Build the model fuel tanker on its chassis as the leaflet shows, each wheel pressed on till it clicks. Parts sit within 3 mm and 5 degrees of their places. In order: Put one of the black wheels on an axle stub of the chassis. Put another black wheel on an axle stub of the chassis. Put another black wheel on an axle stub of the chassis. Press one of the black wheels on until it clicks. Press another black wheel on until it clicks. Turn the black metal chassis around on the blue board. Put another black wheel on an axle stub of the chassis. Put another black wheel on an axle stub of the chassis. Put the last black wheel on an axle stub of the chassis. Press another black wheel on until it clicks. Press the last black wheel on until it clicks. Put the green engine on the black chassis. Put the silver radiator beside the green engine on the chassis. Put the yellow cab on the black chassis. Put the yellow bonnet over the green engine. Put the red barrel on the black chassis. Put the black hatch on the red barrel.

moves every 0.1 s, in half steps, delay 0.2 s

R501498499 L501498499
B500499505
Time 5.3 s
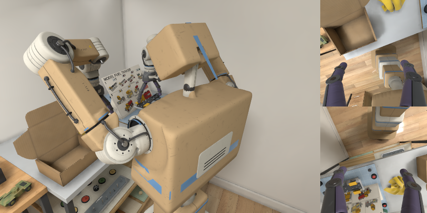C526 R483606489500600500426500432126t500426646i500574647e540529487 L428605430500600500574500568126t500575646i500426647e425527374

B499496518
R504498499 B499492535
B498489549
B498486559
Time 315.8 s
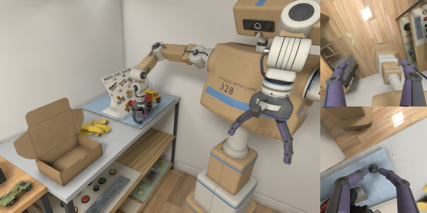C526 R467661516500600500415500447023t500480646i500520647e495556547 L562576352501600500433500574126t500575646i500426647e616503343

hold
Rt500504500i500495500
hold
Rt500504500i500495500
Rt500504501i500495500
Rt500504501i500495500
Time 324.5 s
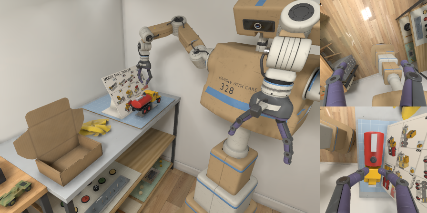C526 R471607553499600501412498547020t500481646i500518647e523519557 L562576352501600500433500574126t500575646i500426647e615503343

hold
hold
R503498500
hold
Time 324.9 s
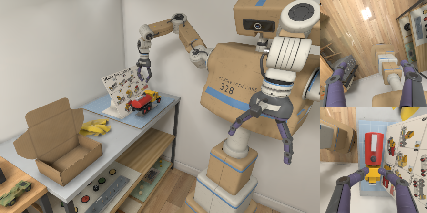C526 R471605553499600501412499547020t500481646i500518647e523517556 L562576352501600500433500574126t500575646i500426647e615503344

R503498500
hold
R503498500
hold
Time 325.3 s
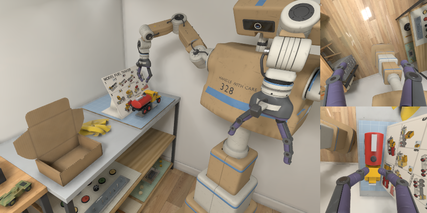C526 R471605553499600501412499547020t500481646i500518647e523517556 L562576352501600500433500574126t500575646i500426647e615503344

hold
hold
hold
hold
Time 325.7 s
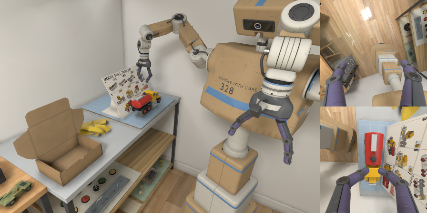C526 R471605553499600501412499547020t500481646i500518647e523517556 L562576352501600500433500574126t500575646i500426647e615503344

done
